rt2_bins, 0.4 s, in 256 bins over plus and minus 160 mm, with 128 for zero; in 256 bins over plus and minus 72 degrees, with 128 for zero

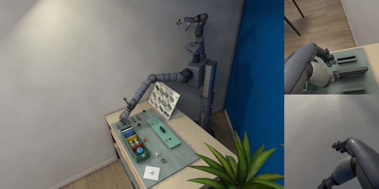R 222 9 826, 68 7 -73, 59 54 60, 96, tips 15 -12 123, 21 106 124, 4 106 125, -13 107 122, -28 104 102. L 413 822 124, 34 -16 -93, -18 -98 10, 21, tips 15 -28 124, 23 -65 125, 7 -65 125, -10 -40 66, -21 -39 59. Base. Camera -627 1666 1219, 56 -63 -53, -78 -62 -10

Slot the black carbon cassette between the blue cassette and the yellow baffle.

0 128 128 128 128 128 128 0 128 128 128 128 128 128 128 128 128 128 128 128 128 128 128 143 122 115 137 129 107 199 128 128 128 128 128 128 128 128 128 128 128 128 128 128 128 128 128 128
